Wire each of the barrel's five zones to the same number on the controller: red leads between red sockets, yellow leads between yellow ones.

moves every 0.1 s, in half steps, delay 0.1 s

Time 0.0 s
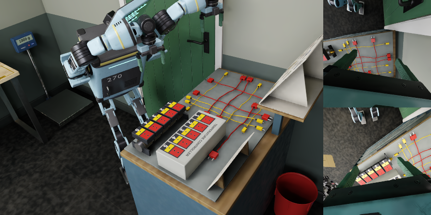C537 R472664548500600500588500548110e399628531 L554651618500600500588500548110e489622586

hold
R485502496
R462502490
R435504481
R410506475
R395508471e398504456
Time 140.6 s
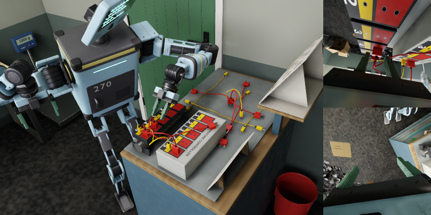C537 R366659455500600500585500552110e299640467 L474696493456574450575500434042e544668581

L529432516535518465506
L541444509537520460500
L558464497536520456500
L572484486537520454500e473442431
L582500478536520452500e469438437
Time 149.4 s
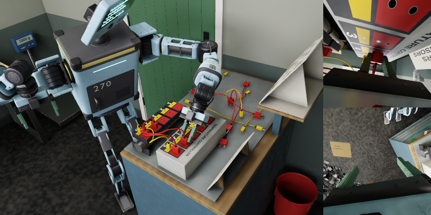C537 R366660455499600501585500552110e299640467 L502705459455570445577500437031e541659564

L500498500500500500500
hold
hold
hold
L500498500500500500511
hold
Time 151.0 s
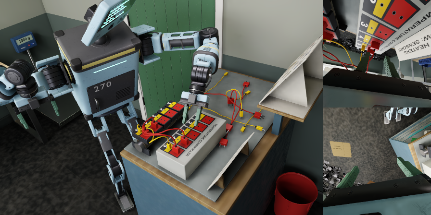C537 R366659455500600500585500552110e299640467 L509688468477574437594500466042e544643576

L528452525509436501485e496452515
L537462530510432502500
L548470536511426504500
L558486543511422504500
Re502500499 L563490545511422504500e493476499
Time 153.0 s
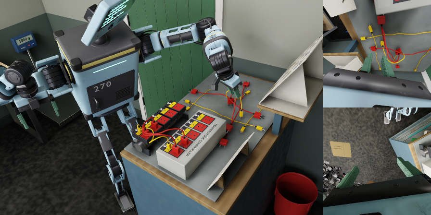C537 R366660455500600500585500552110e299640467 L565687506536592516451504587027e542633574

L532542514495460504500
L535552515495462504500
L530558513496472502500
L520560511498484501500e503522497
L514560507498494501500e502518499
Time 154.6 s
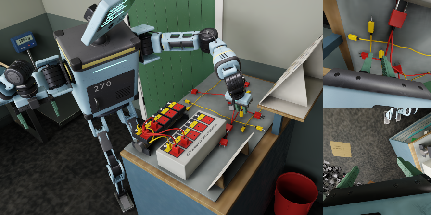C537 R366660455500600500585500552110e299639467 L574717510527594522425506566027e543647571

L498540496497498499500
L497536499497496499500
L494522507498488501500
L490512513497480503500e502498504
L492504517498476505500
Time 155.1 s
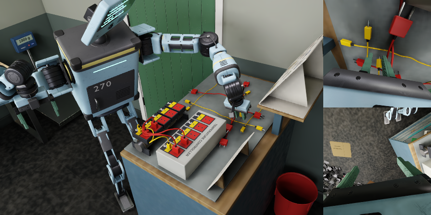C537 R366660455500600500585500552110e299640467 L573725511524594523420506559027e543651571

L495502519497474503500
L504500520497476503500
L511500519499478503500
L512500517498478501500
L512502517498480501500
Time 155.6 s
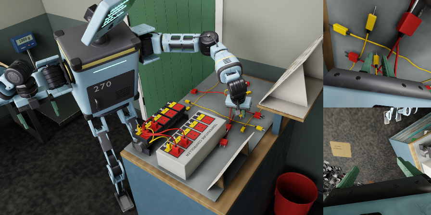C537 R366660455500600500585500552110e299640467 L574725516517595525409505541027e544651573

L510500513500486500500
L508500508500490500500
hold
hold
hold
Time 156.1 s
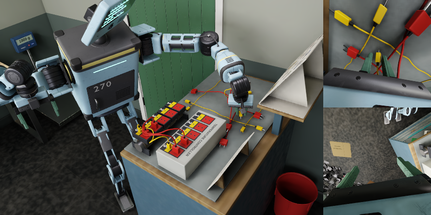C537 R366660455500600500585500552110e299640467 L576725518514596526405505531027e544652574

L499500503
L500502504500500500473
hold
hold
hold
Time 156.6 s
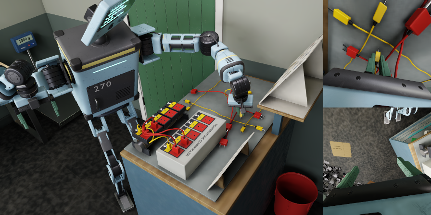C537 R366660455500600500585500552110e299640467 L576725519514595526405505531012e544652574

hold
hold
L499476498498504501500
L497452499498506501500
L497440499498506501500
L497440497499508503500e499470513
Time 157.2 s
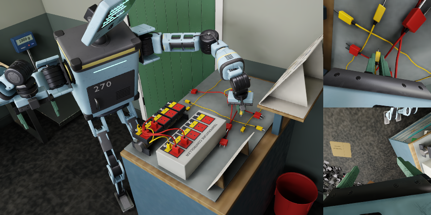C537 R366660455500600500585500552110e299640467 L575719518514596525406505534012e545648577

L498436494497508503500
L498434496497508503500
L496438500497510503500
L490438502497512503500
L481442511492516506500
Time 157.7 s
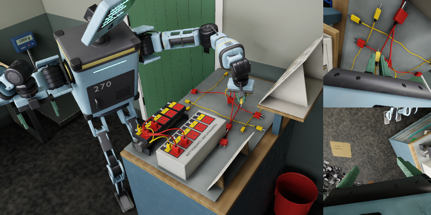C537 R366660455500600500585500552110e299640467 L575703518514597521409504541012e545643580

L468446518487520510500
L452456531484526513500e503490577
L441466540479532518500e501498584
L436478543479534522500
L432484540482534523500
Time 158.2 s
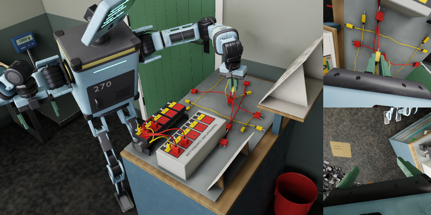C537 R366660455500600501585500552110e299640467 L562688525505600503422502563012e545641601

L430496534483532522500
L430504530485530522500
L431514527487530521500
L433520522488528518500
L436522519490526517500
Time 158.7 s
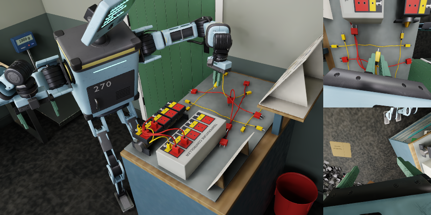C537 R366660455500600501585500552110e299640467 L543689534485598489444500583012e543646617

L439522515494526516500
L453518512494520511500
L469512509497512508500
L486506504498506505500
hold
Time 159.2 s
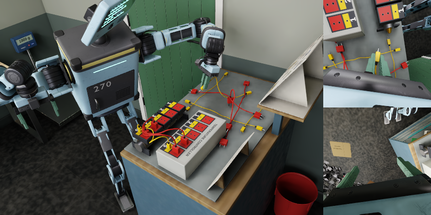C537 R366660455500600500585500552110e299640467 L531693538472595488460500592012e542649621

L500500500
hold
hold
hold
L481502495500502500500
L459504490499506503500
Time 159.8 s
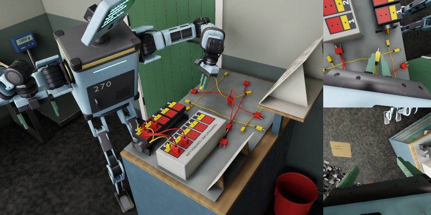C537 R366660455500600500585500552110e299640467 L529694537471595488461500592012e542649621

L444506487499508503500
L442506486499508503500
L442506486498506505500
L440506487498506505500e506490478
L440504487500508504500e507486475
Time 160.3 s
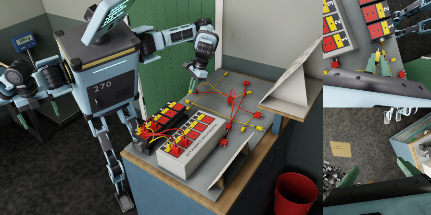C537 R366660455499600500585500552110e299639467 L513696533467594489467500594012e543647616

L441498484499510503500
L442494486499508503500
L445490484499508503500
L450484485500508500500
L452480486500508500500
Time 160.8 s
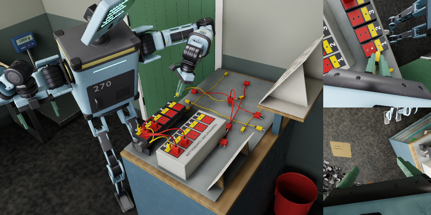C537 R366660455499600500585500552110e299639467 L499694530465593491474500597012e545645608

L456476484500508500500
L459472485501510497500
L459470485501510497500e500470454
L459470485499508498500
L461468484499508498500
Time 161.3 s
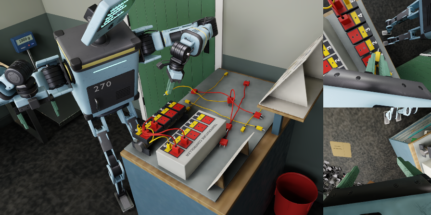C537 R366660455499600500585500552110e299639467 L487687525466594494483500598012e545639596

L461468486501508497500
L461470486501508497500
L461470484499508498500
L461468484499508498500
L461470484502508499500
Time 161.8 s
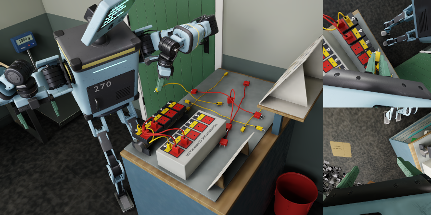C537 R366660455499600500585500552110e299640467 L475677521468595497491500600012e543631580

L466474486502508499500
L474480490499506498500e486476471
L487490495e492480491
L497496499e497494499
hold
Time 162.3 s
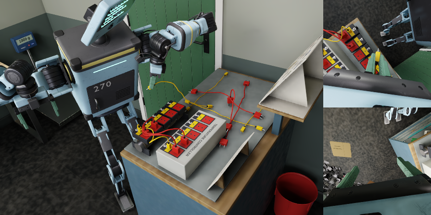C537 R366660455500600500585500552110e299640467 L469672519469595498495500600012e540625574

hold
L500500500
hold
hold
L500498500
L500494500
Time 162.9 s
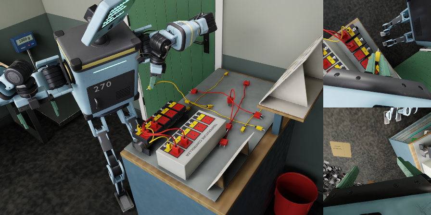C537 R366660455500600500585500552110e299640467 L469672519469595498495500600012e540626574

L505490502501504497500
L511488506500508496500
L522484510501514491500
L532480514500520485500
L544480520498528479500
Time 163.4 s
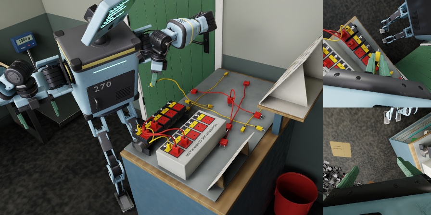C537 R366660455500600500585500552110e299640467 L473669520474597501504500600012e540625575

L552480525496536476500
L561480530494540472500
L566480533492544471500
L567480534489544470500e504496550
L567482534487544471500
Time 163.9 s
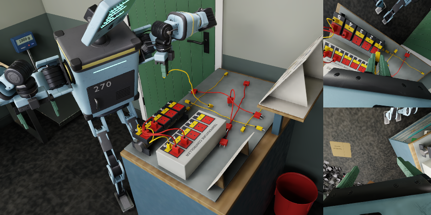C537 R366660455500600501585500552110e299640467 L491663529502600498543501590012e541623585

L566480533484546472500
L568480532483546475500
L569480534481544476500
L569480534477544477500
L567480534476544480500
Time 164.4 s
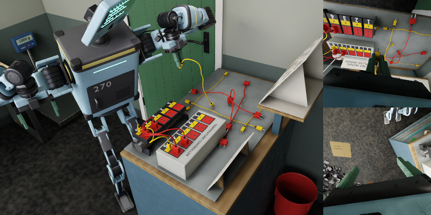C537 R366660455500600501585500552110e299640467 L507658537519596478574501567012e543630603

L567482534475546482500
L566482533473546483500
L568480532472546486500
L568480532471546488500
L566480533471544493500e446568577
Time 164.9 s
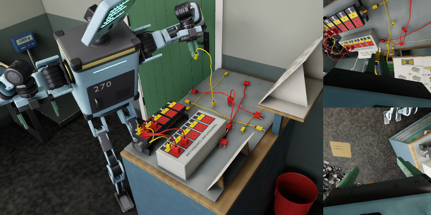C537 R366660455500600500585500552110e299640467 L528652547514581443597501525012e532653640

L563480530472542495500e455558552
L557480526474538496500e468540533
L546480522477532497500e478524520
L536484517482524499500e492516506
L524480511489516500500
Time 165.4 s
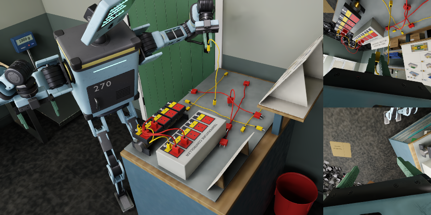C537 R366660455500600501585500552110e299639467 L542647555494565424600500492012e524663649

L514480507496510500500
L505478502497506499500
L502480499
L500480500
L498480501
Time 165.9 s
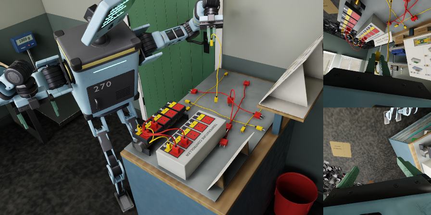C537 R366660455500600500585500552110e299640467 L544641556490563423599500487012e526661647

L500480500
L500482500
L500482500
L500480500
L499480498
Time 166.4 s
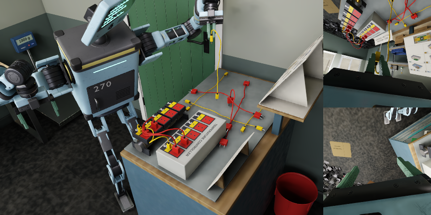C537 R366660455500600500585500552110e299640467 L544636556490563423599500487012e528658645

L499480498
L500480500
L500480500
L500482500
L500482500
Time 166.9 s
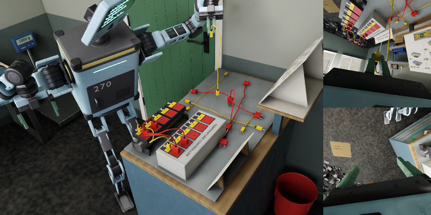C537 R366660455500600500585500552110e299640467 L544630555490563423599500487012e530656642

L500488500
hold
hold
hold
L500492500
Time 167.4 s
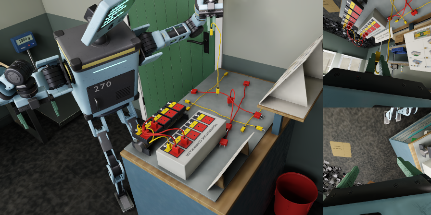C537 R366660455500600500585500552110e299640467 L544629555490563423599500487012e531655642

L500484500
L500480500
L500480500
L500480500
L500480500
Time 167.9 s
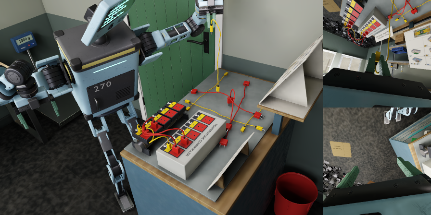C537 R366660455500600500585500552110e299640467 L544624555490563423599500487012e532653640

L500480500
L500480500
L500480500
L500480500
L500480500
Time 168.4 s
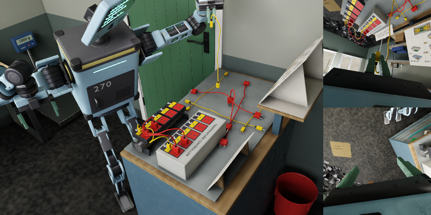C537 R366660455500600500585500552110e299640467 L544619555490563423599500487012e534649637

L500480500
L500482500
L500482500
L500480500
L499480498
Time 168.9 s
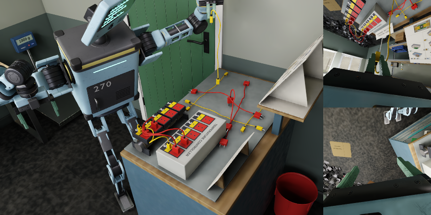C537 R366660455500600500585500552110e299640467 L544614556490563423599500487012e536646634

L499480498
L500480500
L500480500
L502480499
L502480499
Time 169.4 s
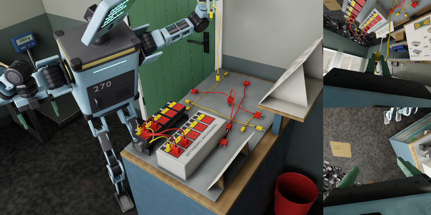C537 R366660455500600500585500552110e299640467 L544607555490563423599500487012e537642630

L499480498
L499482492500502500500
L500482485500504500500
L503482477500506500500
L502482469500508500500
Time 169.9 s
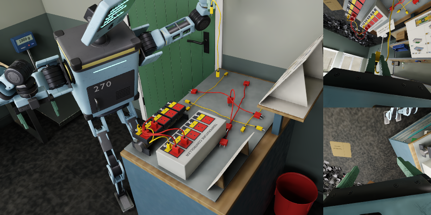C537 R366660455500600500585500552110e299640467 L545602552488563423599500484012e539637625

L502486460500512500500
L504490453500514500500
L504496444500516500500
L504498437500518500500
L503500427498520501500
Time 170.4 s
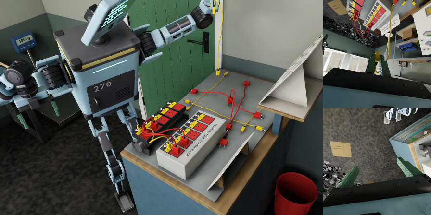C537 R366660455499600500585500552110e299640467 L545600538477563426595500470012e541631614

L505500420498522501500
L506502417500524500500
L504504418499524498500
L503510425499520498500
L503516431500518500500
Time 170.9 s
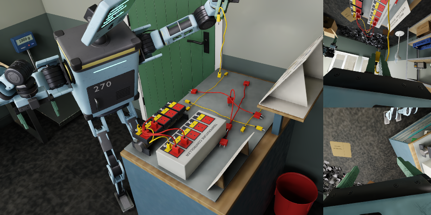C537 R366660455499600500585500552110e299640467 L547601516461563433586500450012e542626595

L503524440500516500500e498492449
L502534449500514500500e499500463
L502536458500512500500e500508474
L502534464500510500500
L502528473500508500500
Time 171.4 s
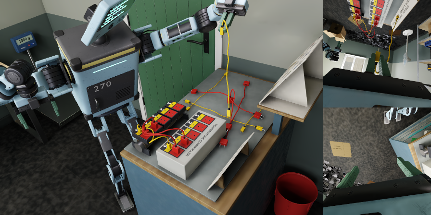C537 R366660455500600500585500552110e299639467 L547609503453563438580500439012e542626585

L500522480
L501512491497502499500
L501504497
L500500500500500500500
L500500500
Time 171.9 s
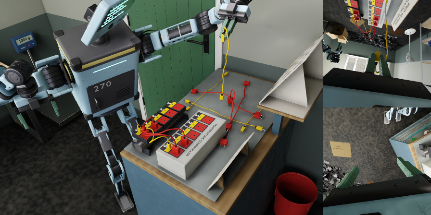C537 R366660455500600500585500552110e299639467 L547613500451563440577500437012e542628582

hold
hold
hold
hold
hold
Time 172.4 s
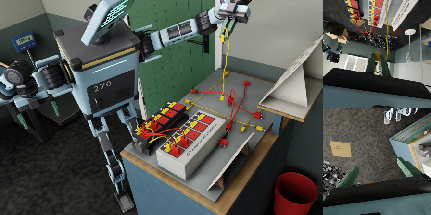C537 R366660455500600500585500552110e299639467 L547613500451563440577500437012e542628582

hold
hold
hold
hold
hold
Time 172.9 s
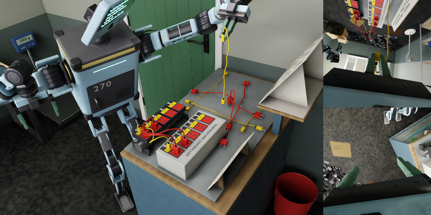C537 R366660455500600500585500552110e299639467 L547613500451563440577500437012e542628582

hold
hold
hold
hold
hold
